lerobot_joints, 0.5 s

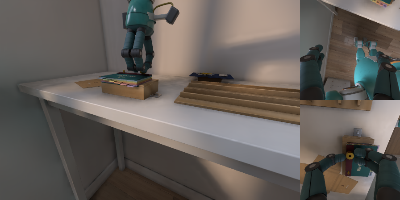R joints 131 24 -85 77 106 -85 -93, 481 105 54, 0 0 -100, -99 13 0, 18, tips 0 -19 130, 12 17 131, -12 17 131. L joints 145 103 -70 141 -43 102 -15, 261 252 204, 0 0 -100, 0 -100 0, 126, tips 0 75 145, 12 -74 147, -12 -74 147. Torso joints 378. Base. Camera 185 20 91, 91 20 -35, 22 -98 0
{"right_j1.pos": 130.7, "right_j2.pos": 24.3, "right_j3.pos": -85.3, "right_j4.pos": 77.1, "right_j5.pos": 105.9, "right_j6.pos": -84.6, "right_j7.pos": -93.1, "right_grip.pos": 15, "right_thumb_x.pos": 0.0, "right_thumb_y.pos": -18.6, "right_thumb_z.pos": 129.6, "right_index_x.pos": 11.5, "right_index_y.pos": 17.0, "right_index_z.pos": 130.7, "right_middle_x.pos": -11.5, "right_middle_y.pos": 16.9, "right_middle_z.pos": 130.5, "left_j1.pos": 145.0, "left_j2.pos": 103.3, "left_j3.pos": -70.1, "left_j4.pos": 140.6, "left_j5.pos": -42.9, "left_j6.pos": 101.9, "left_j7.pos": -15.2, "left_grip.pos": 100, "left_thumb_x.pos": 0.0, "left_thumb_y.pos": 75.1, "left_thumb_z.pos": 145.4, "left_index_x.pos": 11.5, "left_index_y.pos": -74.1, "left_index_z.pos": 146.5, "left_middle_x.pos": -11.5, "left_middle_y.pos": -74.1, "left_middle_z.pos": 146.5, "t1.pos": 378.4, "forward.pos": 0.0, "left.pos": 0.0, "turn_left.pos": 0.0}

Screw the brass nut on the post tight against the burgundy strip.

{"right_j1.pos": 128.1, "right_j2.pos": 23.8, "right_j3.pos": -81.0, "right_j4.pos": 77.0, "right_j5.pos": 102.1, "right_j6.pos": -87.8, "right_j7.pos": -146.0, "right_grip.pos": 5, "right_thumb_x.pos": 0.0, "right_thumb_y.pos": -12.6, "right_thumb_z.pos": 129.6, "right_index_x.pos": 11.5, "right_index_y.pos": 9.9, "right_index_z.pos": 130.8, "right_middle_x.pos": -11.5, "right_middle_y.pos": 10.2, "right_middle_z.pos": 130.6, "left_j1.pos": 145.1, "left_j2.pos": 103.3, "left_j3.pos": -70.0, "left_j4.pos": 140.6, "left_j5.pos": -42.7, "left_j6.pos": 102.1, "left_j7.pos": -15.1, "left_grip.pos": 100, "left_thumb_x.pos": 0.0, "left_thumb_y.pos": 75.1, "left_thumb_z.pos": 145.4, "left_index_x.pos": 11.5, "left_index_y.pos": -74.1, "left_index_z.pos": 146.5, "left_middle_x.pos": -11.5, "left_middle_y.pos": -74.1, "left_middle_z.pos": 146.5, "t1.pos": 377.9, "forward.pos": 0.0, "left.pos": -0.1, "turn_left.pos": 0.0}
